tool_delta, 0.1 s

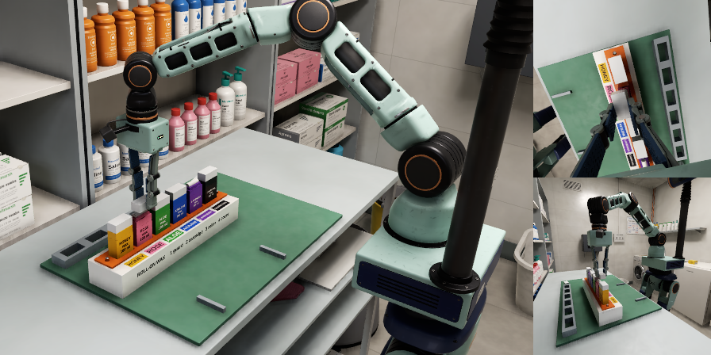R -224 658 1219, 1 100 0, -85 1 53, 24. Base. Camera 847, 3 44 90, 100 -6 0

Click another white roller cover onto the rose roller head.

R500509497499499500476 B500500500
